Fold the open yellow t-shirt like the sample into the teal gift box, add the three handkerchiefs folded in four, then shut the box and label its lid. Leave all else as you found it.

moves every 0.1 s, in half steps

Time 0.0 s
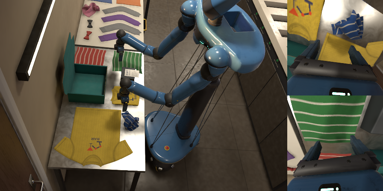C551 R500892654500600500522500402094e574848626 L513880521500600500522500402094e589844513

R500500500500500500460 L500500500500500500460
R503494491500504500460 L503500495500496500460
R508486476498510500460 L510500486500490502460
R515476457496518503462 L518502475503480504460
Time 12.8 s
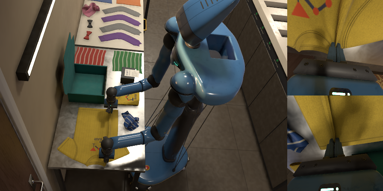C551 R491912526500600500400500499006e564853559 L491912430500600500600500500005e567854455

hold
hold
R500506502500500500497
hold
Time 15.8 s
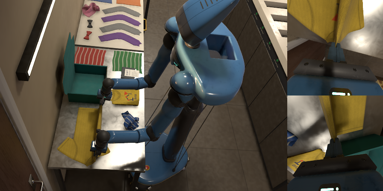C551 R473888527481598500402481500003e556851557 L474888429481598500598519500004e559852452

R468468501499500508500 L470466501499500508500
R468468501499500508500 L468466501501500510500
R470466501501500508500 L468466499501500510500
R470466501501500510500 L468466499499500508500
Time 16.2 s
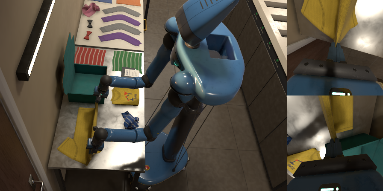C551 R466881527475597500403475500003e552850555 L466881429474597500597526500004e554851451

R468468501501500510500 L468468501499500508500
R468468501499500508500 L468468501499500508500
R468466501499500508500 L468468499501500508500
R468468501501500508500 L470468499501500508500
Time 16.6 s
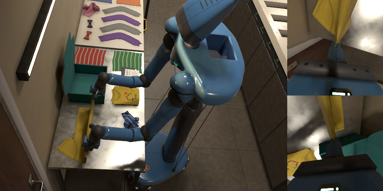C551 R459873527469595500405469500003e547848554 L459874429469595500595531500004e549849450

R474474499501500506500 L474474499499500508500
R482482500500500504500 L482482500
R492490501500500504500 L492490499500500502500
R498498500 L498496500
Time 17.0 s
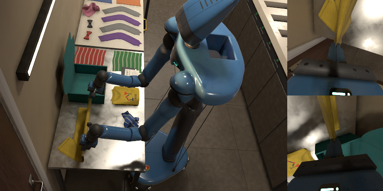C551 R456870527466594500406466500003e544847553 L456870429466594500594534500004e546848449

hold
hold
hold
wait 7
R506504501 L506504501500500502500
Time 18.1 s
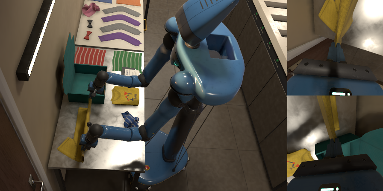C551 R456870527466594500406466500003e544847553 L456870429466594500594534500004e546848449

R512510501 L512510499
R518516500500500502500 L518516500500500504500
R522520500500500504500 L522520500
R526524501500500504500 L526524501500500504500
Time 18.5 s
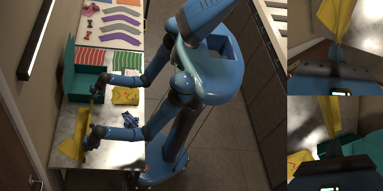C551 R459874527465594500406465500003e549849554 L459874430465594500594535500004e551850450

R526524501500500504500 L524524498
R526524501 L524524498500500504500
R524524500502500502500 L524524500
R524524500502500502500 L526524501500500502500
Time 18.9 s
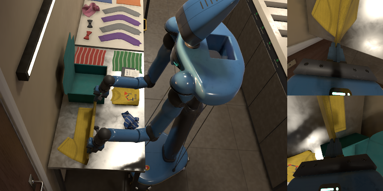C551 R465880527463593500407463499003e556851557 L465880430462593500593538500004e559852452

R524524500500500504500 L526524499
R526524501 L526524499500500502500
R526524501 L524524500
R524524500500500502500 L524524500500498502500
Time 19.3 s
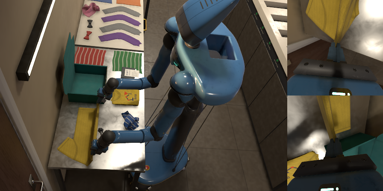C551 R470885527461592500408461499003e563853559 L470885430461592500592539500004e566853454

R524524500 L524524500
R526524501500500502500 L524524500500500504500
R526524501 L526524501
R526524501500500502500 L526524499
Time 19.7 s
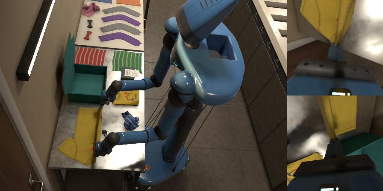C551 R476891527460592500408460499003e569854562 L476891430459591500591541500004e573854456

R524522500 L526522499500500502500
R526524501500500502500 L526522501
R526522501500500504500 L526524501500500502500
R526522501 L526522499
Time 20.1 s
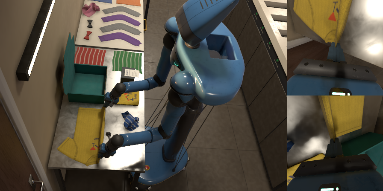C551 R481896527458591500409458500003e575855565 L481896430458591500591542500004e579855459

R526522501 L526522499500500502500
R528522501 L528522501
R528522501 L528522501
R526522501 L528520499
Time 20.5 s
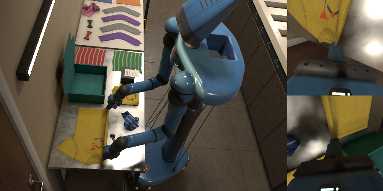C551 R487900527458591500409458500003e581855568 L488901430458591500591542500004e586854461

R528522501 L528520499
R528520499 L528520499
R530520501 L528520501
R530520501 L528520501
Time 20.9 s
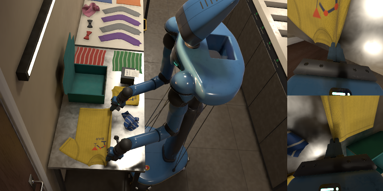C551 R493905527458591500409458500003e585854571 L494905430458591500591542500004e591854464

R528520501 L528520499
R522516500 L524516500
R518510500 L516510500
L508504499
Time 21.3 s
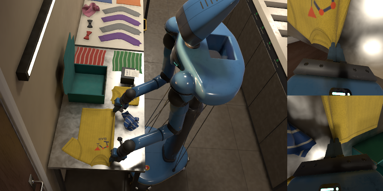C551 R499909527458591500409458500003e588854574 L499909430458591500591542500004e595853466

R502502500
L500500500
hold
R500498500502500500522 L500500500500500500522
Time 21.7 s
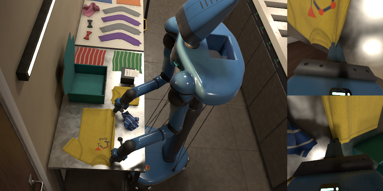C551 R499909527458591500409458500003e589854574 L499909430458591500591542500004e595853467

hold
hold
hold
hold
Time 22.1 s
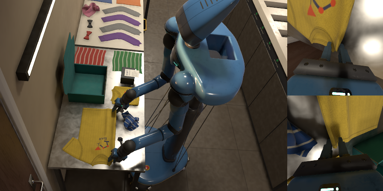C551 R499909527458591500409458499026e588854574 L499909430458591500591542500026e595853467

hold
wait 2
R512498501 L512498499
R524496500 L522496500
R534490499 L520496500
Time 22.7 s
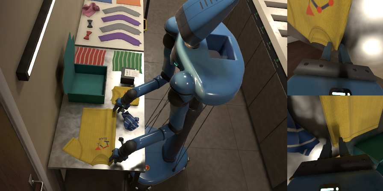C551 R501909527458591500409458499025e590853575 L501909430458591500591542500026e596852468

R534486499
R522492500
hold
hold
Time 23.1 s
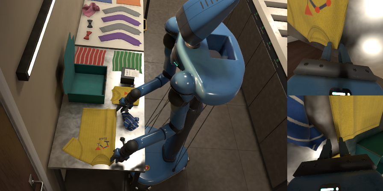C551 R506907527458591500409458499025e592853578 L503909430458591500591542500026e597852468

hold
R482496500498500496524 L484496500500500496524
R464492500499500492500 L464492500501500492500
R442490498499500488500 L442490500499500486500
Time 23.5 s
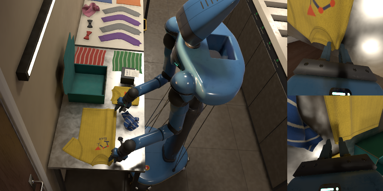C551 R503906527460592500408460500025e590853575 L499908430460592500592540500035e593853466

R426488499502500482500 L424490501500500482500
R416486498502500480500 L418488500500500482500
R418486498500500482500 L420486500500500482500
R420486500500502482500 L419484502500500482500
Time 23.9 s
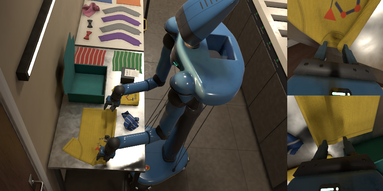C551 R485904526473596500404473499049e572854563 L482905429473596500596527500050e573854456

R422484500500502482500 L421484502502500482500
R422482500500500484500 L422484500502500482500
R424484501500500484500 L422484500500500484500
R438488500499500486500 L436486500499500486500
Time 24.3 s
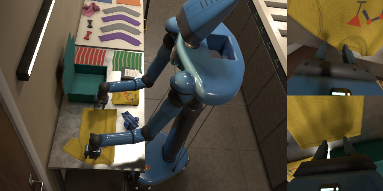C551 R468900526487599500401487500049e550849555 L464902430487599500599513500050e549849450

R456490500501500490500 L456490502501500490500
R478494500 L480494500
L496496500
hold
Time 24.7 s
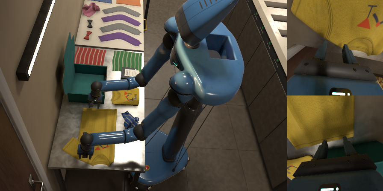C551 R461899526491600500400491500049e542846553 L458901430491600500600509500050e540845449

L502498500
hold
hold
R498500500
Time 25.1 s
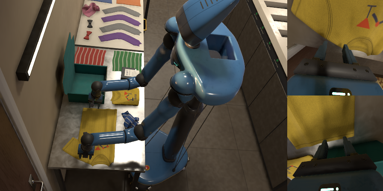C551 R462899526491600500400491500049e542846553 L458901430491600500600509500050e541845449

R498500500 L500502502
hold
hold
hold
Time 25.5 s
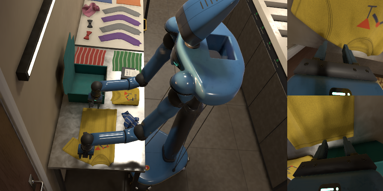C551 R461899526491600500400491500049e542846553 L458901430491600500600509500050e541845449

R498510500500500496500 L502506500498500496500
R496522500499500494500 L506514501499500494500
R494530497499500492500 L508522501499500492500
R494534497499500490500 L510526501499500490500
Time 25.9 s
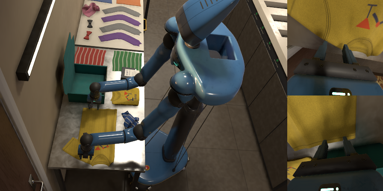C551 R461904526495600500400495500049e539844552 L459904430495600500600505500050e539845449

R496532500499500490500 L506526501501500492500
R500528500 L504524500501500494500
R500524500500500498500 L504522500
R500520500 L502518502
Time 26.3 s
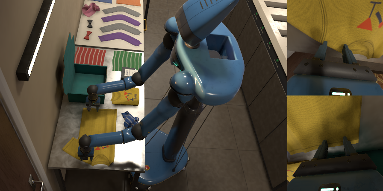C551 R460910526501600500400501500049e535842551 L460910430500600500600500500050e537844449

R500512500 L500514500
R500508500 L500508500
L500504500
hold
